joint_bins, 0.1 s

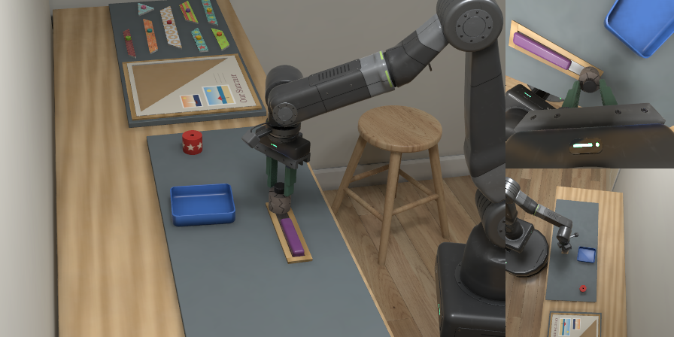R joints -6 26 87 0 67 132, 522 -21 79, 1 0 -100, 81 -59 1, 36. Torso joints 349. Camera 406 1425 1047, 10 -84 -54, -99 -13 1

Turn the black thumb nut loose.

128 128 128 128 128 128 0 128
